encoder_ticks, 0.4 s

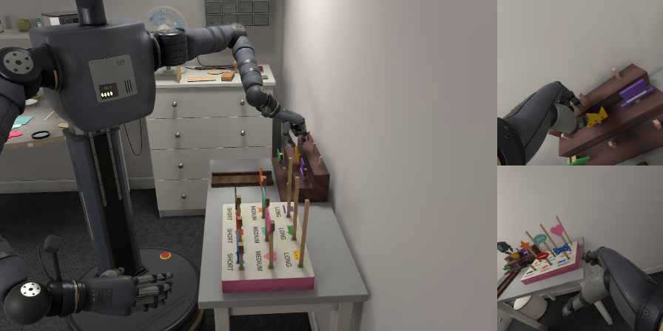R joints 41 44 -54 59 140 -65 -33, 545 -211 126, -39 80 -46, 88 47 8, 96, tips 15 -12 123, 21 106 124, 4 106 125, -13 107 122, -28 104 102. L joints 90 101 -125 128 11 -65 106, 366 520 145, 14 16 -98, -65 -73 -21, 6, tips 15 -32 125, 15 -62 125, 6 -43 74, -10 -40 66, -22 -39 60. Torso joints 676. Base. Camera 1164 -497 719, -64 62 -46, 70 71 -1
2516,2553,1436,2716,3638,1309,1674,96,15,-12,123,21,106,124,4,106,125,-13,107,122,-28,104,102,3067,3202,621,3499,2175,1305,3258,6,15,-32,125,15,-62,125,6,-43,74,-10,-40,66,-22,-39,60,676,0,0,2048

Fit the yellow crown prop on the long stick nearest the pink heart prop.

2517,2552,1436,2715,3638,1308,1674,96,15,-12,123,21,106,124,4,106,125,-13,107,122,-28,104,102,3058,3185,606,3488,2160,1308,3285,6,15,-32,125,15,-62,125,6,-44,73,-10,-40,66,-22,-39,60,676,0,0,2048
